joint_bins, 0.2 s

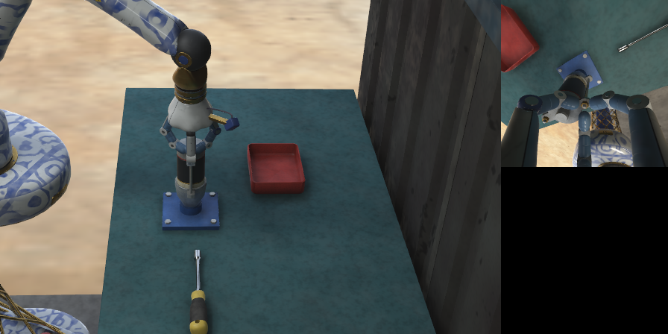R joints -9 24 -2 97 9 62 128, 510 94 177, -5 11 -99, -57 -82 -7, 17, tips 0 -17 132, 14 8 132, -14 8 132. Torso joints 524. Base. Camera 1089 -1169 1113, -28 77 -57, 93 36 4

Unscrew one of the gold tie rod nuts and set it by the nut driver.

128 128 128 128 128 128 127 15 128 131 128 126 127 128 131 127 128 128 128 128 128
